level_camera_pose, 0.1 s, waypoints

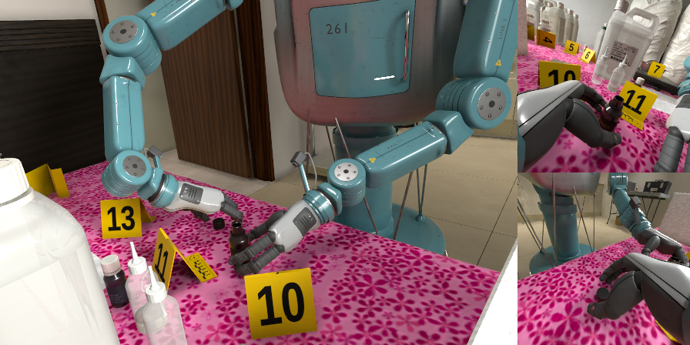R -119 342 650, 14 82 56, 97 0 -25, 52, tips 15 15 124, 21 79 125, 4 85 124. L -58 335 510, -85 50 20, 23 0 97, 58, tips 15 -10 124, 21 -83 125, 4 -83 125. Camera 363, -3 35 93, 100 9 0
R470586412514582556597500475052t500500500i500500500m500500500 L485584377415550520523500597058t500500500i500500500m500500500

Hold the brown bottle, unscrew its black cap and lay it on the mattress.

R470586412514582556597500475053m500497501 L485583377415550520523500597058t500501500m500499500
